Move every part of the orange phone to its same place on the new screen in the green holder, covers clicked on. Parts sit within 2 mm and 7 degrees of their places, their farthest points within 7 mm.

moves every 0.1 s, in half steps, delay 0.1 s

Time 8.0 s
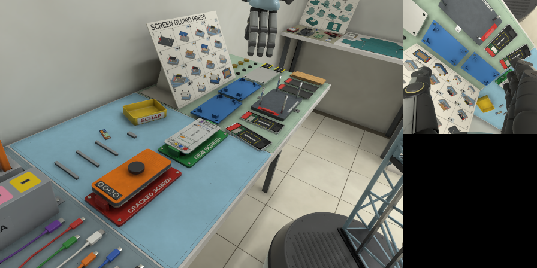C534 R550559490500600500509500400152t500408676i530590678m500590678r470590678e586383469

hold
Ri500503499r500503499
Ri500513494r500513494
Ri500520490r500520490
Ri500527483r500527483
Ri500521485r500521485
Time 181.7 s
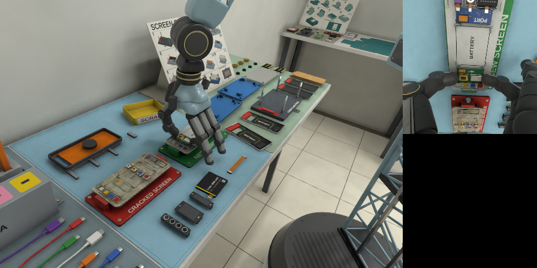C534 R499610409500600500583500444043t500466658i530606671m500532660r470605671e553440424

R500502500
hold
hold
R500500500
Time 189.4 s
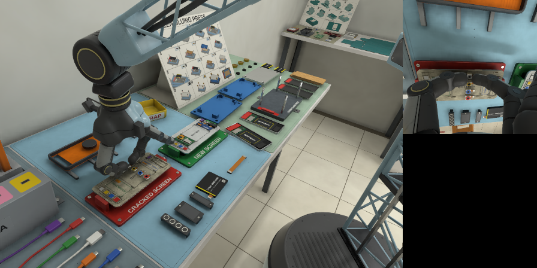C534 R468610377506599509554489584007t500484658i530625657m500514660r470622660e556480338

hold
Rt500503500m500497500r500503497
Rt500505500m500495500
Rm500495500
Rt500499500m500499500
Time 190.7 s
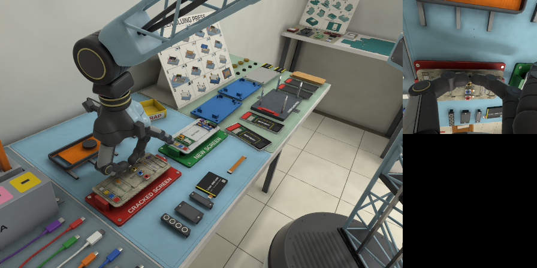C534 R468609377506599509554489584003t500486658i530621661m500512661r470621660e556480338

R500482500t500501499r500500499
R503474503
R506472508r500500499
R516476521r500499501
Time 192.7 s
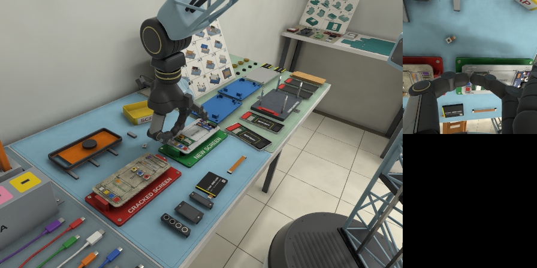C534 R490607407507599509555489583000t500487657i530621660m500510660r470619662e556465346

R460492501500480500500t500498500i500502498m500503500r500504497
R442500499500470500500t500497500i500503497m500505500r500505496
R432510498500466500500i500505496r500503497
R434518500500468500500
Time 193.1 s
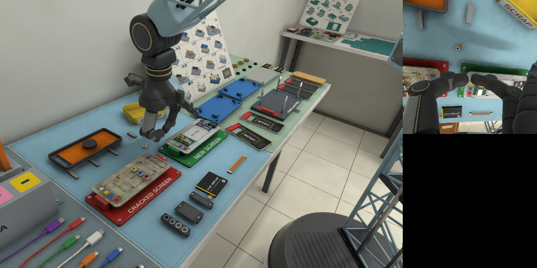C534 R481606407505599510541488591006t500485657i530621660m500513660r470623659e553468350

R450532499499476501500i500503497r500502498
R472540500499486501500r500504496e485534513
R489538500500494503500r500504496e490528504
R496526501e494520500
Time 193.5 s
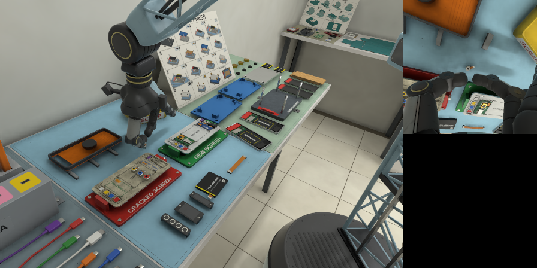C534 R472612407504599511527489596008t500484657i530625657m500515660r470622660e549476353

R501514501r500504496
R501504501r500503497
hold
hold
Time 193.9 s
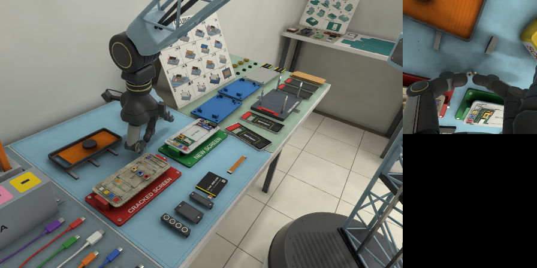C534 R471615407503599511527489596008t500484657i530625657m500515660r470621660e549477353

R500502500500498500500
R500506500r500503497
R500508500
R500508500
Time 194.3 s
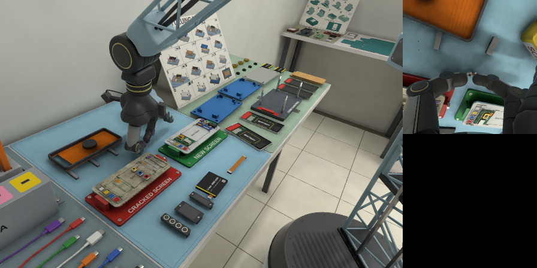C534 R471616407503599511526489596008t500484657i530625657m500515660r470620661e549478353

R500506500r500503497
R500506500
Rr500503497
Rr500503497
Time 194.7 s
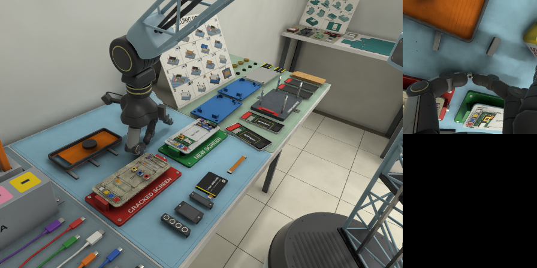C534 R471617407503599511526489596008t500484657i530625657m500515660r470619662e548478353

Rr500503497
Rr500507494
Rt500501500m500499500
Rt500504500m500495500
hold
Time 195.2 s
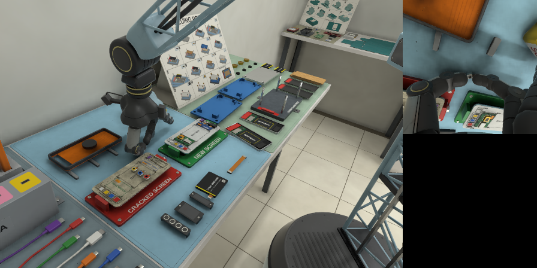C534 R471617407503599511526489596006t500485657i530625657m500514660r470624658e549478353

Rt500504500m500495500
Rt500499500m500499499
Ri500497503r500498501
Rt500500499i500495504m500498498r500497502
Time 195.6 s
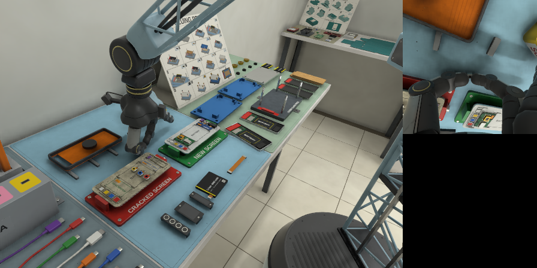C534 R471617407503599511526489596003t500485658i530624657m500512660r470624658e549478353

Ri500495504m500498499r500497502
Rr500496503
Ri500498501
Ri500499501r500497503
Ri500499501
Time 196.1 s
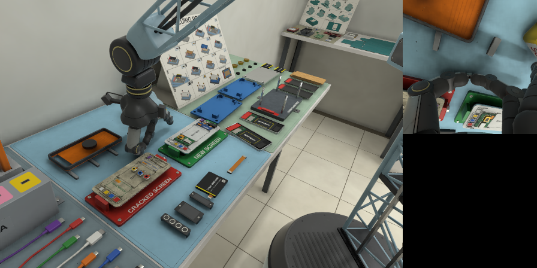C534 R471617407503599511526489596003t500485658i530618662m500511660r470619661e549478353

R500498500
R500494500
R500486500
R501476501
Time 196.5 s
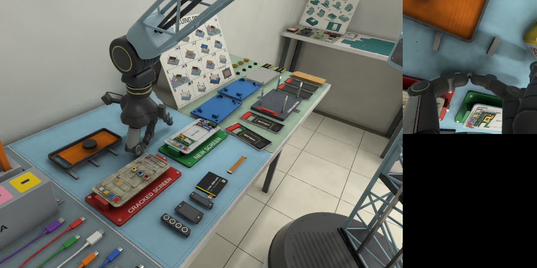C534 R471616407503599511526489596003t500485658i530618662m500511660r470618663e549477353

R507458501499504499500
R518442501499510499500
R541444501500520500500
R561456501500530500500e531456468
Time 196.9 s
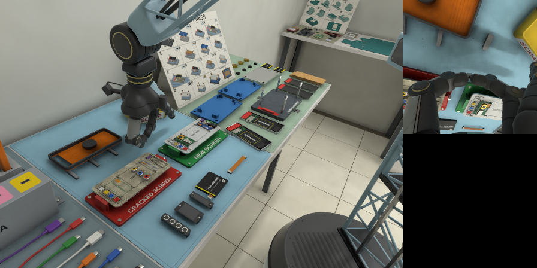C534 R474607407503599510530489595003t500485658i530618662m500511660r470618663e552469352

R571474499501534499500
R568490499501534499500
R550514501500526500500
R530532501499516499500
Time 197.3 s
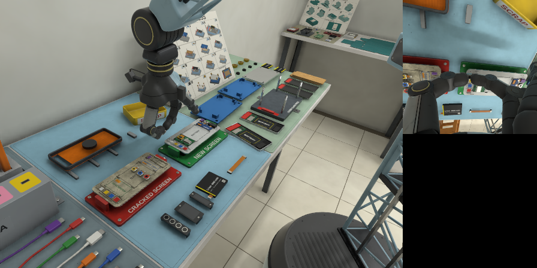C534 R488603407505599510552489585003t500485658i530618662m500511660r470618663e557463346

R513534501
R503520500
R500506500
hold
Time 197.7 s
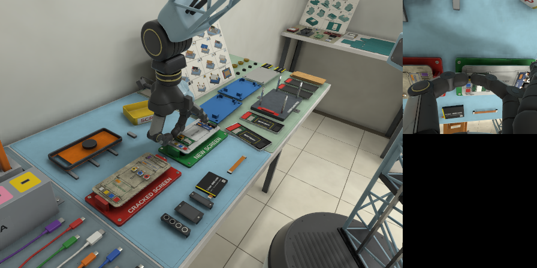C534 R490608407506599509556489582003t500485658i530618662m500511660r470618663e556466346

hold
hold
R500502500
R500504500
R500506500
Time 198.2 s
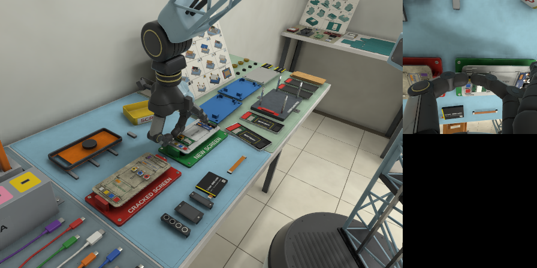C534 R490609407506599509555489582003t500485658i530618662m500511660r470618663e556466347

R500504500
hold
hold
Rt500501500m500499500
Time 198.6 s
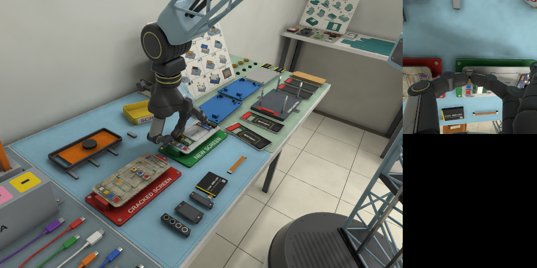C534 R490609407506599509555489582003t500485658i530618662m500511660r470618663e555467347

hold
Rt500499500m500501500
hold
Rt500498500m500502500
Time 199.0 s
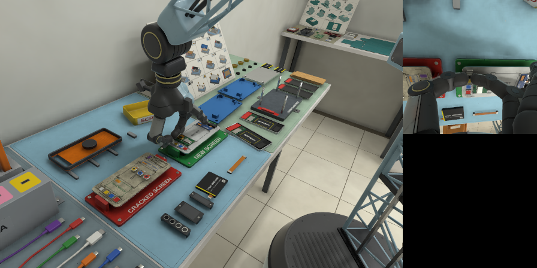C534 R490609407506599509555489582004t500485658i530618662m500512660r470618663e555467347

Rt500499500i500503498r500503498
Ri500505496r500505496
Rm500501500r500505496
R500492500i500503497r500503497
R500482500r500502498
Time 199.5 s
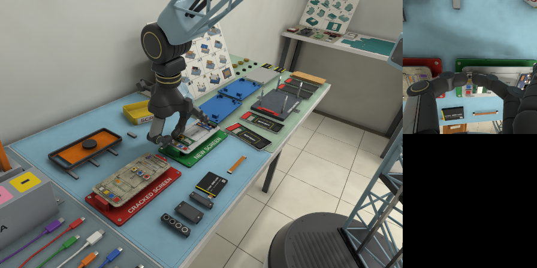C534 R490609407506599509555489583007t500484658i530623659m500514660r470623659e556466347

R497472494i500502498r500502498
R491468486r500504496
R481472468
R472482451503502500500e515510470
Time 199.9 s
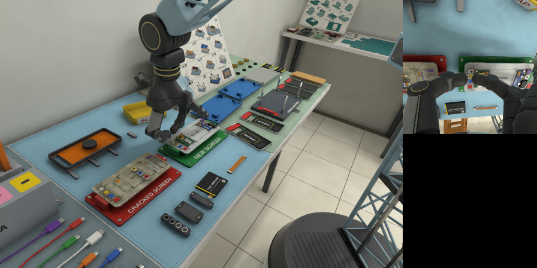C534 R488603404506599509556489582007t500484658i530625657m500514660r470622660e558463345

R461492431r500503497e514526463
R452498417500500500500e509536465
R448500413e505534472
R451504416
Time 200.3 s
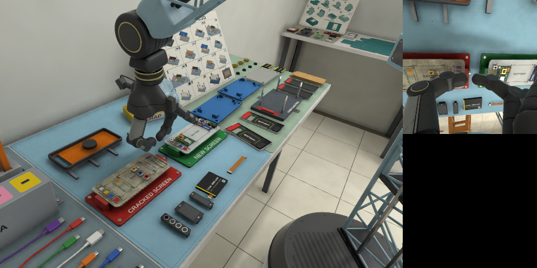C534 R479602388507599510556488582007t500484658i530625657m500514660r470621660e560469338

R458508426r500503497
R467514440
R477524461499502501500
R487530479r500503497
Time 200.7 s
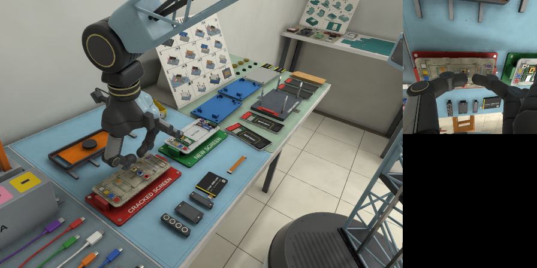C534 R472605375507599510556488582007t500484658i530625657m500514660r470620661e560476335

R494522492
Rr500503497
R500500500r500503497
Rr500503497
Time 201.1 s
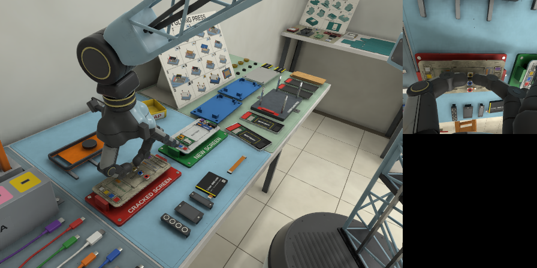C534 R471608373506599509557489582007t500484658i530625657m500514660r470618663e559478335

Rr500503497
R501500501500496500500r500503497
R503502503500494500500
R503504503r500505496
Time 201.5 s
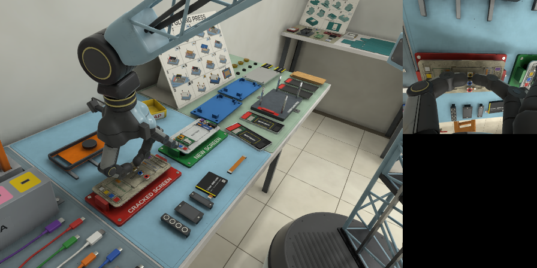C534 R471608374506599510555489583007t500484658i530625657m500514660r470615665e559478335

R501508501r500506495
R501508501r500505496
R500506500r500505496
R500502500r500505496
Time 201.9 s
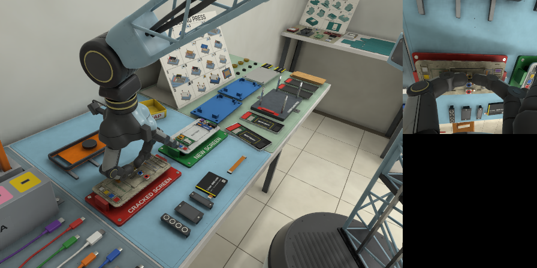C534 R471609374506599510555489583007t500484658i530625657m500514660r470620661e559478335

Rr500505496
hold
hold
Rt500503500m500497500
Rt500505500m500495500
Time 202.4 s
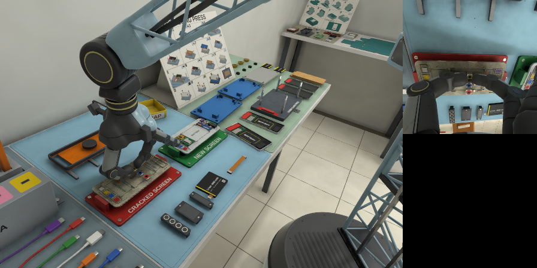C534 R471610374506599510555489583006t500484658i530625657m500513660r470623659e559479335

Rm500495500
Rt500500499m500498499
Ri500497503m500498498r500500499
Ri500496504r500499500
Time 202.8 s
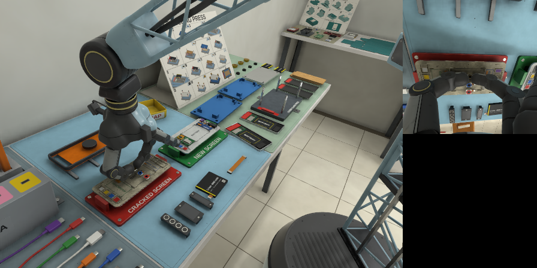C534 R471609374506599510555489583004t500485658i530624657m500512661r470622659e559479335

Ri500495504r500499500
Ri500497502
hold
Ri500499501r500505496
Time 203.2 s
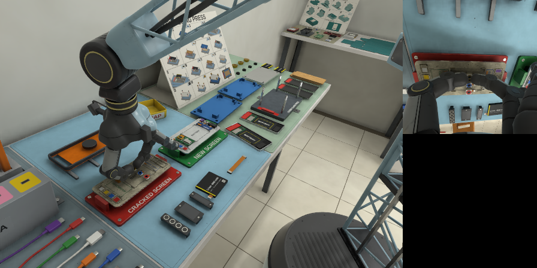C534 R471610374506599510555489583004t500485658i530619661m500512660r470616664e559479335

hold
R500498500
R500496500
R500490500
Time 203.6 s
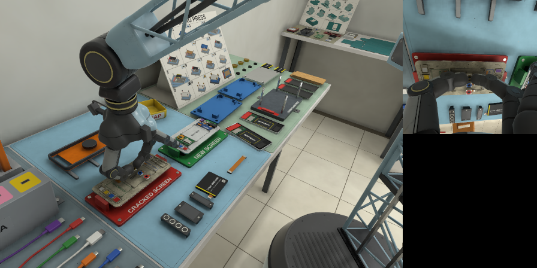C534 R471609374506599510555489583004t500485658i530619662m500512660r470621661e559478335

R500482500
R503476503e507488496
R507472510e508486494
R516474521e507478498
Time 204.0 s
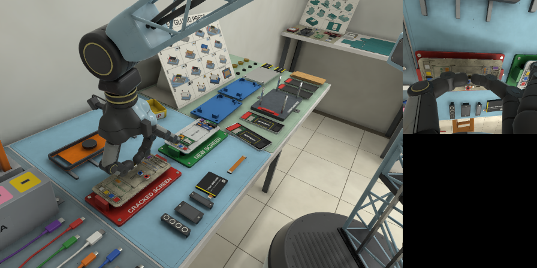C534 R472605375506599510555489583004t500485658i530618662m500512660r470621660e560476335

R526480536
R539490555
R549496570
R556498580501502499500
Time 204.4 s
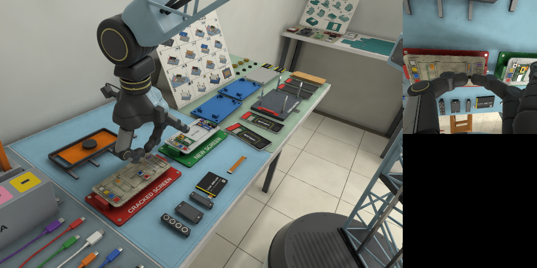C534 R479602385506599509555489583004t500485658i530618662m500512660r470621660e561468337

R559500583
R553502574e495476523
R545506563500502500500e493484521
R533516546e490498516
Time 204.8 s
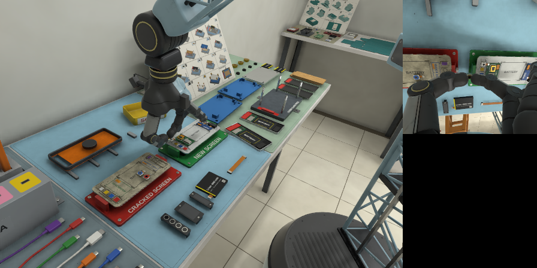C534 R491603400506599509556489582004t500485658i530618662m500512660r470621660e560462342

R522526529
R512528514
R504522504
R500512500
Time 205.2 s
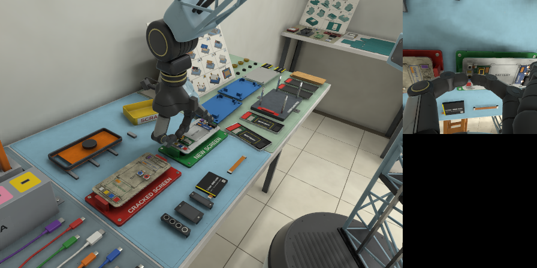C534 R494608404506599509556489582004t500485658i530618662m500512660r470621660e558464344

hold
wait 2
R501500501
R501504501
R501506501
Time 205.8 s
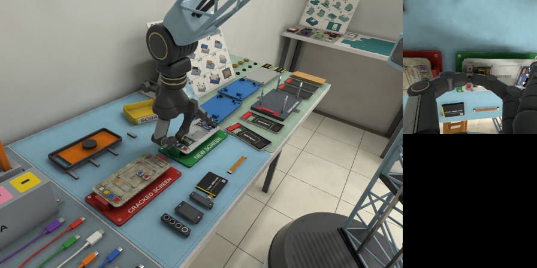C534 R494609405506599509556489582004t500485658i530618662m500512660r470621660e558465344

hold
R500502500
hold
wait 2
Rm500499500
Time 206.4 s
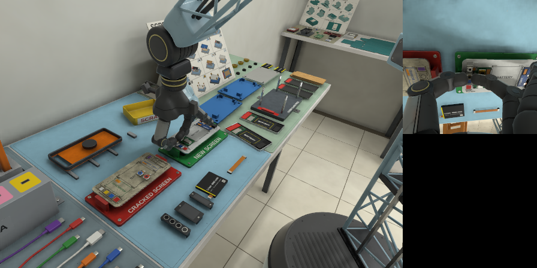C534 R494610405506599509556489582004t500485658i530618662m500512660r470621660e557465344

Rt500500501m500499500
Rt500499500m500501500
hold
Rt500498500i500501499m500503500r500501499
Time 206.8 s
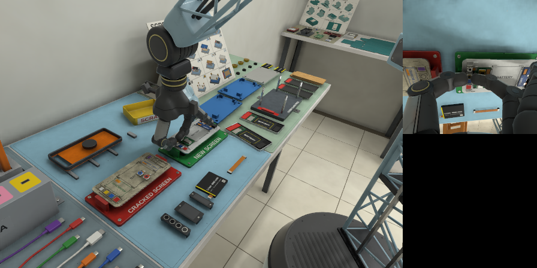C534 R494610405506599509556489582005t500484658i530618662m500512660r470621660e557465344

Rt500499500i500504497r500502498
Ri500505496r500503497
Rr500504496
Ri500502498r500505496
hold
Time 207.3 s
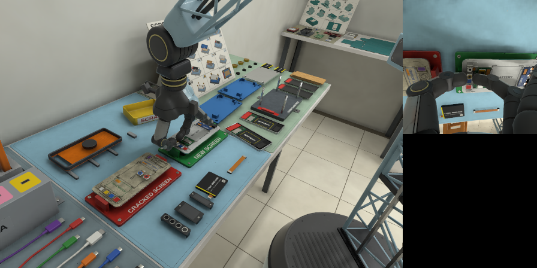C534 R494610405506599509556489582008t500483658i530623658m500515660r470621660e557465344

hold
Ri500503497
R500494500
R500486500
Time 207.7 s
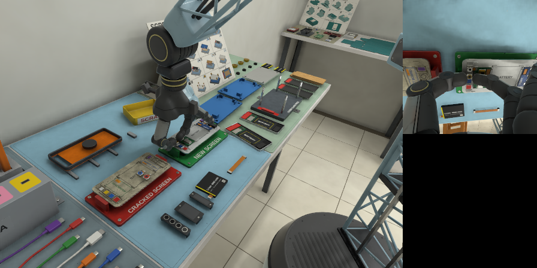C534 R494609405506599509556489582008t500483658i530622660m500515660r470625657e558465344

R497478497
R494470492
R488470478
R481478459
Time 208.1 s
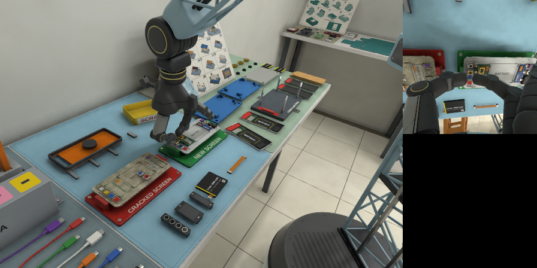C534 R492604402506599509556489582008t500483658i530622660m500515660r470625657e560462343

R469488440
R458496423e514524466
R454500413500498500500e511536463
R453502410
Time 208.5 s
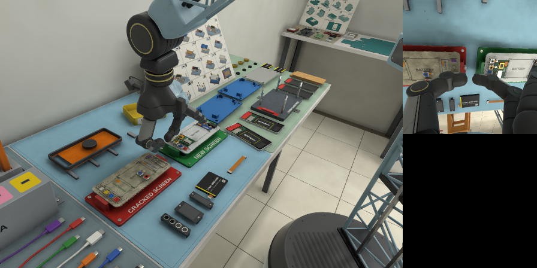C534 R485602387506599510556488582008t500483658i530622660m500515660r470625657e562466336

R458504417
R464510431
R474518449
R483530469
